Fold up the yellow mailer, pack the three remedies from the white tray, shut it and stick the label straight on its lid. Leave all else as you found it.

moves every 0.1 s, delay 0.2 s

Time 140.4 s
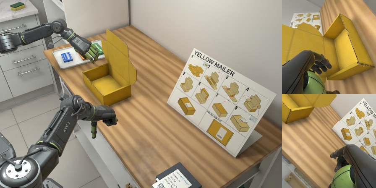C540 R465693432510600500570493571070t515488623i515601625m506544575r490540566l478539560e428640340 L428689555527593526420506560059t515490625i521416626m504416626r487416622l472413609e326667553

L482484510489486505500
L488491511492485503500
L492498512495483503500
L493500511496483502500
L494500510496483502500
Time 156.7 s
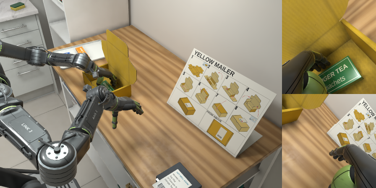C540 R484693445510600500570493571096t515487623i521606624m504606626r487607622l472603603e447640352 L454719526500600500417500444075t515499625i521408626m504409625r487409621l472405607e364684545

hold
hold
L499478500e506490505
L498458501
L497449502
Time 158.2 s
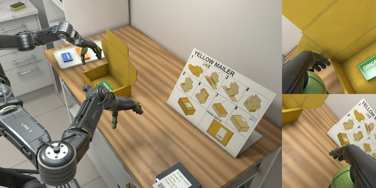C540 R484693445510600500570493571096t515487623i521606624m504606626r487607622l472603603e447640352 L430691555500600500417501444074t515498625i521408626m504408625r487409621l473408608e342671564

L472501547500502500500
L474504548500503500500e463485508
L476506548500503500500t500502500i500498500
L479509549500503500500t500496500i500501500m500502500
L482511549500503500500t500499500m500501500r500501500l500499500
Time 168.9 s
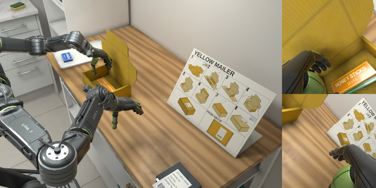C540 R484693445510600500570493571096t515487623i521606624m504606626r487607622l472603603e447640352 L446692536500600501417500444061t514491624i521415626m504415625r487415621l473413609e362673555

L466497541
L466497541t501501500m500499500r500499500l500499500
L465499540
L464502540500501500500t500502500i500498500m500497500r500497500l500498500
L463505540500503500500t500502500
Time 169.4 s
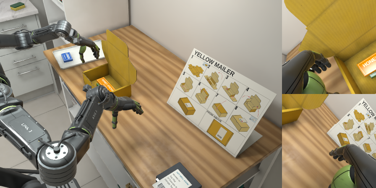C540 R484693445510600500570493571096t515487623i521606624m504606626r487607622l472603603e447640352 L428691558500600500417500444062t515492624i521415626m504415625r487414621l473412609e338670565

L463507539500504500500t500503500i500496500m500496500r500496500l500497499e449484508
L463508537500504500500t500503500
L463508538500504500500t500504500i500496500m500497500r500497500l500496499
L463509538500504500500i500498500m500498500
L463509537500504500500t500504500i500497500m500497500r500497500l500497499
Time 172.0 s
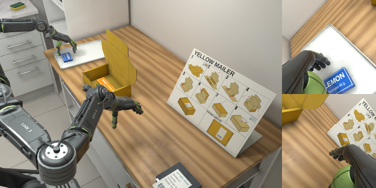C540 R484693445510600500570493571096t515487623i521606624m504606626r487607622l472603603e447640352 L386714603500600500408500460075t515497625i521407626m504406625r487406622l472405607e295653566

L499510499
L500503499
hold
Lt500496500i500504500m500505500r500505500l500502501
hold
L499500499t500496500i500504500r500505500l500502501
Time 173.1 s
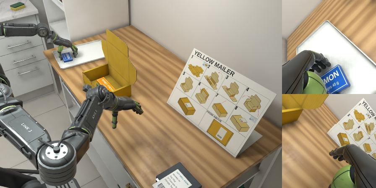C540 R483693445510600500570493571096t515487623i521606624m504606626r487607622l472603603e447640352 L387719603501600500408501460067t515494625i521413626m504409626r487414622l472410609e296656565

Li500504500m500499500r500505500l500505500
Li500505500r500505500l500504500
Lt500501500i500505500r500505500l500504500
Li500505500r500505500l500504500
Li500505500r500505500l500504500
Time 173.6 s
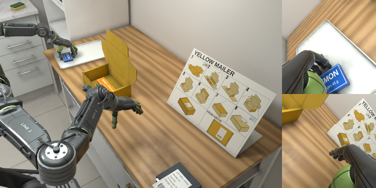C540 R483693445510600500570493571096t515487623i521606624m504606626r487607622l472603603e447640352 L387719603500600500408500460065t515495625i521420626m504410625r487422622l473419609e295656565

Li500506500r500502500l500504500
Li500506500r500499500l500504500
Li500506500l500504500
Li500507500l500504500
Li500507499l500504500
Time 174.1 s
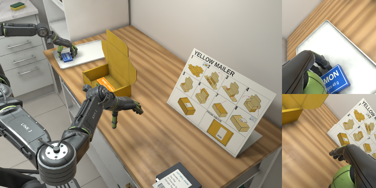C540 R484693445510600500570493571096t515487623i521606624m504606626r487607622l472603603e447640352 L387719603500600500408500460063t515495625i521426626m504410625r487425622l473425609e296656565

Lt500496500i500505499m500501500r500501500l500496500
Lt501487500i500508498m500504500r500502500
Lt501478499i500511497m500506500r500503500
Lt501478499i500514497r500501500
Lt501478497i499518496m500506499r500503499l500502500
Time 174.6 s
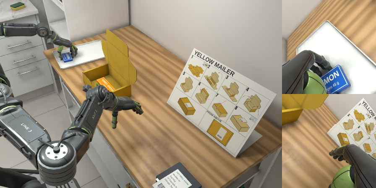C540 R483693445510600500570493571096t515487623i521606624m504606626r487607622l472603603e447640352 L387719603501600500408501460057t515492625i521427626m504413625r487426622l473424609e295656565

Li499519496r500504499
Li499518496
Li500517496
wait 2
L499480499
L499460499
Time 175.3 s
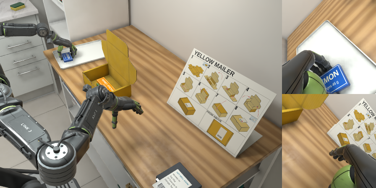C540 R483693445510600500570493571096t515487623i521606624m504606626r487607622l472603603e447640352 L387719603501600500408501460053t515491624i521427626m504419624r487426621l473425609e295656565

L502448498i499519496
L505451493
L514459483500499500500
L525470473500497500500
L532483465500495500500
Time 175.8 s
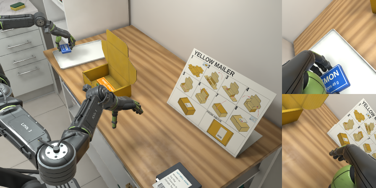C540 R483693445510600500570493571096t515487623i521606624m504606626r487607622l472603603e447640352 L388698601500600500409500459053t515492624i522427626m504419624r487426621l473425609e295649567

L535490461500495500500e530520505
L535493460500495500500e534520504
L535494460500496500500
L535494460500496500500
L535494460500495500500t503478498
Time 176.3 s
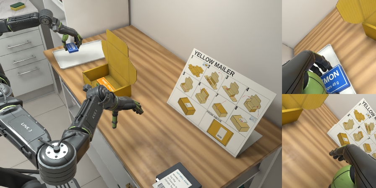C540 R484693445510600500570493571096t515487623i521606624m504606626r487607622l472603603e447640352 L406691582500600500412500452053t515492624i522427626m504419624r487426621l473425609e312660569

L534494460500495500500
L534495460500496500500
L534497460
L533499459500499499500
L533500459
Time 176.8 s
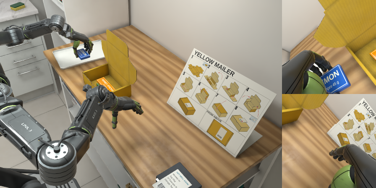C540 R484693445510600500570493571096t515487623i521606624m504606626r487607622l472603603e447640352 L425689561500600500417500445053t515492624i522427626m504419624r487427621l473425609e338669566

L533501459e545504483
L532502459
L531502459
L532502459
L530501462
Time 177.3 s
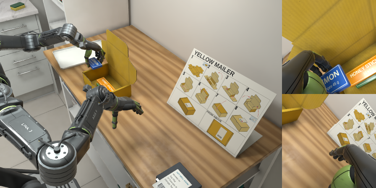C540 R484693445510600500570493571096t515487623i521606624m504606626r487607622l472603603e447640352 L444690538500600500417500444053t516492624i522427626m504419624r487427621l473425609e362672556

L517500476
L504499492
hold
hold
L499499501500500500500
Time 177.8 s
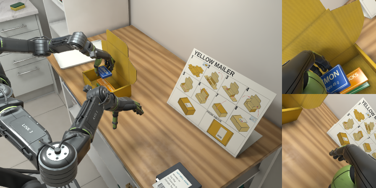C540 R484693445510600500570493571096t515487623i521606624m504606626r487607622l472603603e447640352 L454691525500600500417500444053t516492624i522427626m504419624r487427621l473425609e372672548

hold
L499508499
L498524500
L498534501e490513498
L498534501t501478497r501503500e491512498
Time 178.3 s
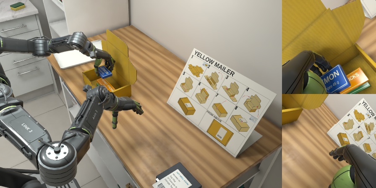C540 R484693445510600500570493571096t515487623i521606624m504606626r487607622l472603603e447640352 L454694525500600500417500444053t516492624i522427626m504419624r487427621l473425609e371674548

L498528500e493511497
L498521500e495509497
L499512500t500489500i499509498r500502499
L499505500t501500500i500501500r499500500
Lt500502500i500498500m500498500r499498500l500498500
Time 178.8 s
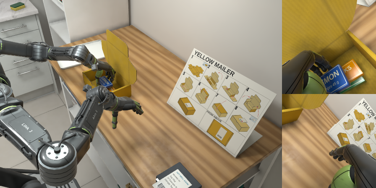C540 R484693445510600500570493571096t515487623i521606624m504606626r487607622l472603603e447640352 L454710526500600500417500444053t515492624i522427626m504419624r488426622l473425609e367679547

Lt500504500i500496500m500495500r500495500l500495500
Lt500509500i500484499m500489501r500485500l500487500
Lt500507500i500482499m500493501r500485500l500486499
Lt500501500i500488499l500490499
Lt500496500l500496499
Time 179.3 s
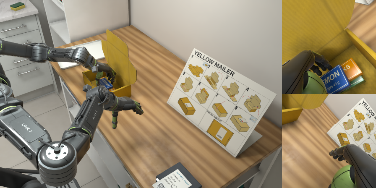C540 R484693445510600500570493571096t515487623i521606624m504606626r487607622l472603603e447640352 L454711526500600500417500444070t515499624i522417626m504411625r487417622l473416610e367680547

Li499501500l500498499
hold
hold
hold
hold
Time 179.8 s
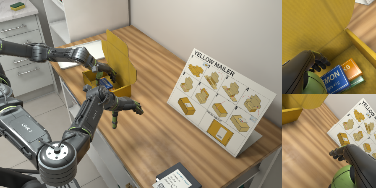C540 R484693445510600500570493571096t515487623i521606624m504606626r487607622l472603603e447640352 L454711526500600500417500444072t516497624i521410625m504410625r487410622l473412609e367680547

hold
L498499502
hold
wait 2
L498480501
L498461501
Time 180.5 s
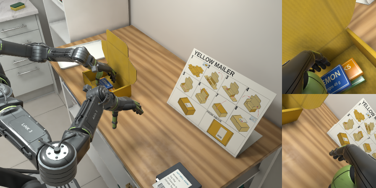C540 R484693445510600500570493571096t515487623i521606624m504606626r487607622l472603603e447640352 L454711526500600500417500444072t516497624i521410625m504410625r487410622l473412609e366680547

L494455503500501498500
L489462507500502496500l499496499
L481474514499505492500
L473485516498507489500e459502524
L465493506498507490500
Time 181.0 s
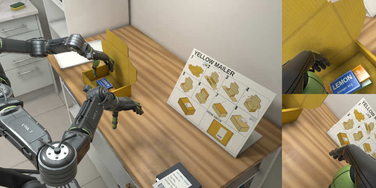C540 R484693445510600500570493571096t515487623i521606624m504606626r487607622l472603603e447640352 L450692529507600500415506447072t516497624i521410625m504410625r487410622l473409609e364674553

L463495496499504493500
L476498493500502497500
hold
hold
hold
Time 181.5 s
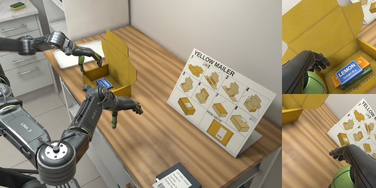C540 R483693445510600500570493571096t515487623i521606624m504606626r487607622l472603603e447640352 L437690529518598498413515453072t516497624i521410625m504410625r487410622l473408608e349677559

hold
hold
B500504500
B501515500
B501527500
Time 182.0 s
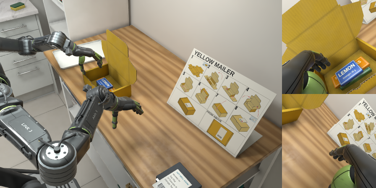C540 R483693445510600500570493571096t515487623i521606624m504606626r487607622l472603603e447640353 L438690529517598498413514453072t516497624i521410625m504410625r487410622l473408608e349677559

B501530500
B501522500
hold
hold
hold
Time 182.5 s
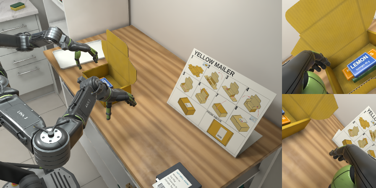C540 R476692458510599499570494572096t515487623i521606624m504606626r487607622l472603603e441640363 L430690542518598497413514453072t516497624i521410625m504410625r487410622l473408608e343677569

hold
hold
hold
hold
hold
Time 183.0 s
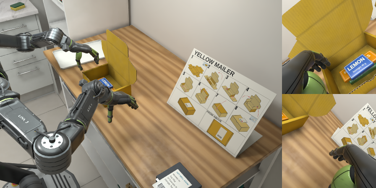C540 R478693455510600500570493571096t515487623i521606624m504606626r487607622l472603603e441640362 L432690539517598498413514453072t516497624i521410625m504410625r487410622l473408608e343677568

hold
hold
R494487516506499496500t500515501i500490501m500490499r500489500l500491504 L491504505498502493500
R489475533512497491500i500488501m500489499r500488500l500490505 L483510510495503485500
R485469541514496489500t500510501i500487501m500489500r500489500l500495503 L478513513494503482500
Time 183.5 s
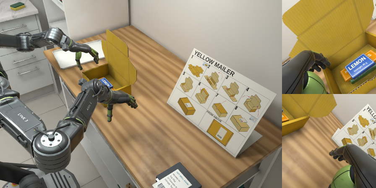C540 R478692457512599503569489571096t515490624i521603625m504604625r487604622l472601604e442640362 L431691539521598496413517454072t516497624i521410625m504410625r487410622l473408608e340677569

R485470539514496489500t500504500i500496500m500494500l500498501 L479512512494504482500
R487472537515496490500t500504500m500499500r500496500 L482512510494504482500
R489474536515497490500t500511500i500497500m500499500 L485513508495504483500
R488474536514497490500t500504500i500499500m500498500 L489517504496503488500
R487474536514496489500t500497500i500499500 L494522501497502493500
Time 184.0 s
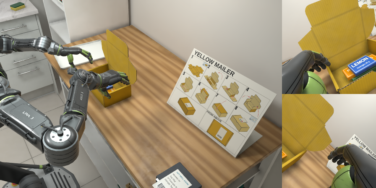C540 R471676479530591530559458569072t515505624i521592626m504593625r487592622l472593608e447644370 L423698545550585484419540457071t516497624i521410625m504410625r487410622l473408608e308680569

R487473536515496489500t500494500e512510524 L498523499
R487474536515497489500e512513526 L499521498
R487474535515497489500 L499518499
R487476535514497490500 L499517500
R490480536514497490500 L499515500
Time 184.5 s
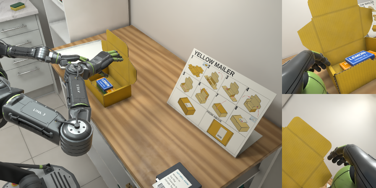C540 R465661500543572555544430557073t515503624i521591626m504591625r487591622l472593608e453651385 L422708545556581481421545458073t516497624i522407625m504410625r487410622l473408608e302684564

R495485538514498490500 Li498506501
R503494539512500491500e501523538 L501510501i497510501
R511501539510502492500e499521538 Li497512502
R520505533e499512530 Li496513502
R525507526501501499500e500504521 Li496515502
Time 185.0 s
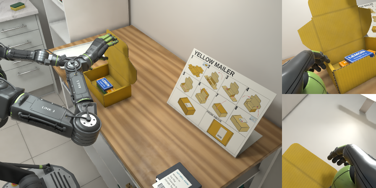C540 R464654520553549569529413539073t515503624i521591626m504591625r487591622l472593608e455663404 L421709544558579482422547458076t516497624i524402624m504410625r487410622l473408608e301686562

R525508519499501501500 Li495516502
R522509514498500502500 Li495517501
R514506507 Li495518501
R505502502 L500511501499499505500i495519501
Li496520501
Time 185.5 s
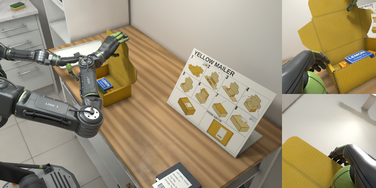C540 R475658530553550569530413540073t515503624i521591626m504591625r487591622l472593608e455664412 L422709544558579482423548459075t516497624i522404625m504410625r487410622l473408608e301686562

Li496521501
Li496522501
Li496523500
R501500500 Li496524500
Li496524500
R501500500 Li496525500
Li497525500
Li497526500
Li497527499
R501501501
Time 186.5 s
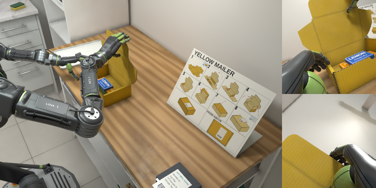C540 R476659530553550569530413540073t515503624i521591626m504591625r487591622l472593608e455665412 L422708545559579482423548459073t516497624i521406625m504410625r487410622l473408608e301686562

R504503503 Li497528499
R503505502503500498500 Li497528499
R500507499508500494500 Li497529499
R497508496512500491500e487526496
R496508495513500490500 Li497529499
R496511495513500490500 Li497530498
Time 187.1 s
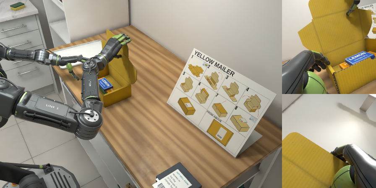C540 R477661531556541572525409533073t515503624i521591626m504591625r487591622l472593608e451672411 L422708545559579482423549459073t516497624i521407625m504410625r487410622l473408608e301686562

R497514495513500491500
R498516495513500491500t499501500i500498500 Li497530498
R498518497513500491500i500496500l501495502 Li497531498
R499520499511500493500i499494500l501494502
R499521500506499496500i499492501l502493503 Li498531497
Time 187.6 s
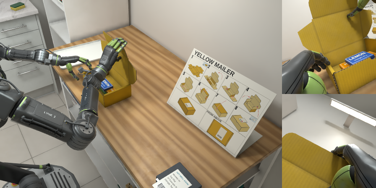C540 R474662527561512578507401510075t516503624i522596625m504591625r487591622l471597606e444682412 L422708545559579482423548459073t516497624i521407625m504410625r487410622l473408608e301686562

R499520501503499498500i498490501 Li498531497
R499518501503500499500i499492501l503495502 Li498531497
R496518499499500502500i499494501l503494502 Li498531497
R492519496493500506500l503494502 Li498531497
R490519494488500510500i500501500
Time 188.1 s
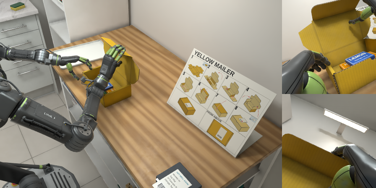C540 R474670526561500579500400500071t515503624i521588625m504591625r487591622l471594608e442686412 L422708545559579482423549459072t516497624i521409625m504410625r487410622l473408608e301686562

R491518494487500511500i501504500l503496501
R494517495486500511500i501503500e501497485
R496517497486500511500l501500500e504494488
R500516499486500511500l499503499 Li497532497
R503516502486499511500m500494501r500496500l498504499
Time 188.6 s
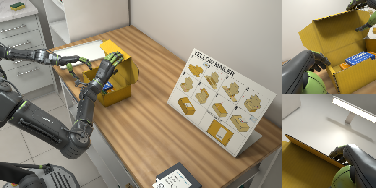C540 R470679523559527576517404521075t515503624i521593625m504594625r487594622l474588609e442685404 L422708545559579482423549459072t516497624i521409625m504410625r487410622l473408608e301686562

R507515504487499510500i500498500m500492501r500495500
R509513505490500508500m500491501r500495500l499503499
R504507501493500506500m500491500r500496500
R494496493m500492500r500499500
R486487486r500501500
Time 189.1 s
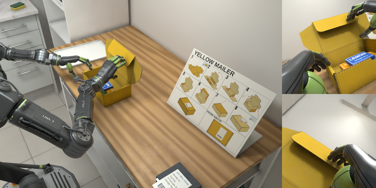C540 R471686524553550568531414540073t515503624i521590625m504593626r487590621l473592608e445681404 L422708545559579482423549459072t516497624i521409625m504410625r487410622l473408608e301686562

R483485484r500502500
R484482483e503491486
R486479482m500499500e505487485
R490475479499500501500m500501499
R493471477498500501500
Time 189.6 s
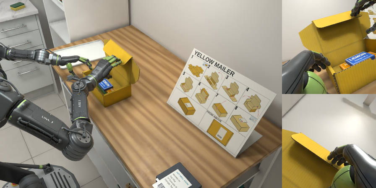C540 R464679516552553568532415542070t515503624i521590625m504587626r487591621l473592608e446677396 L422708545559579482423549459072t516497624i521409625m504410625r487410622l473408608e301686562

R497469474498500502500m500503500
R503472472499499502500
R513480469499497502500m500503500
R524490468500495502500e491468456
R530497468501494503500m500501500e486470456 Li498532496
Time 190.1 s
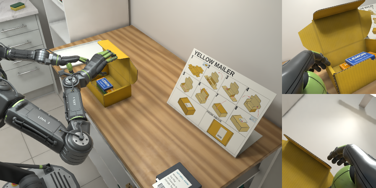C540 R463665501549556567534417544072t515503624i521590625m504590625r487591621l473592608e447664381 L422708545559579482423549459072t516497624i521409625m504410625r487410622l473408608e301686562

R532500467501494503500e483474461
R524500475500495502500
R511500489500498501500
R502499499
R500500502
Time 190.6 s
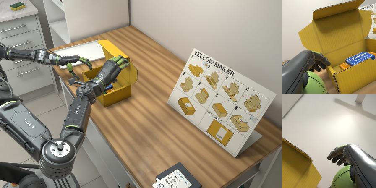C540 R476664486541557571533418547072t515503624i521590625m504591625r487591621l473592608e441653365 L422708545559579483423549459072t516497624i521409625m504410625r487410622l473408608e301686562

hold
R510503505500498503500 L497515499
R528508510499493508500 L498515500
R541511515498490510500 L499515500i498531497
R544513517498490511500 L499515500
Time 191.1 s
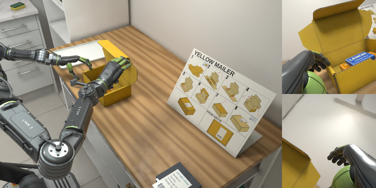C540 R479665487537558572535419548072t515503624i521590625m504591625r487591621l473592608e442654367 L422708545559579483423549459072t516497624i521410625m504410625r487410622l473408608e301686562

R542514520498491510500
R538515523499492507500 L498516501i497529497
R532515527500494504500
R525515529500495503500 Li497528497
R514513529500497502500 Li497527497
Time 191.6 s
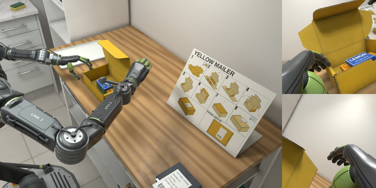C540 R500673498513565575538427556072t515503624i521590625m504591625r487591621l473592608e452655384 L423707545559578482423549459071t516497624i521412625m504410625r487410622l473408608e302686562

R500508528500499501500
R488504521 Li497526497
R482500510
R479500500 Li497525498
R478500494
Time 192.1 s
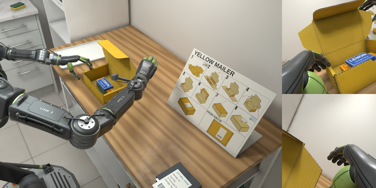C540 R502678511508565576538428558072t515503624i521590625m504591625r487591621l473592608e455658394 L423707545560578482423549459070t516497624i521412625m504410625r487410622l473408608e301686562

R477501494500499504500t502500500 Li498524498
R478503497501498509500t504499500
R479504501501498514500 Li498524498
R482504505502497517500t505500500 Li498523498
R485503508503497518500t505500501
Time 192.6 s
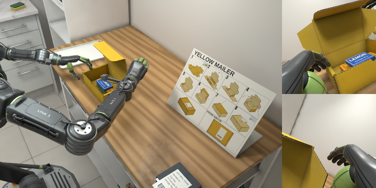C540 R491679508502565576543431558073t512503624i521590625m504591625r487591621l473592608e453656388 L423707545560578483423549459071t516497624i521412625m504410625r487410622l473408608e301686562

R487504510503498519500t506500501 L498516500i497522499
R489503512504499519500
R490503513505500518500t506500500
R491504516505501517500 Li497522499
R493504520505501515500 Li497522499
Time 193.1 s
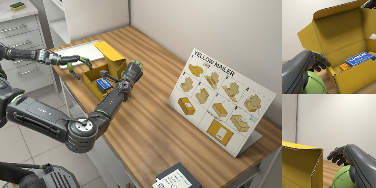C540 R483681512479557579562445556073t514503625i521590625m504591625r487591621l473592608e454657391 L423707545559578482423549459071t516497624i521411626m504410625r487410622l473408608e301686562

R496504523505501512500 Li497522499
R500502524503501508500 Li498521499
R503501524501501504500t501501500
R506500522
R506501516500501500500t500502500 Li497521499
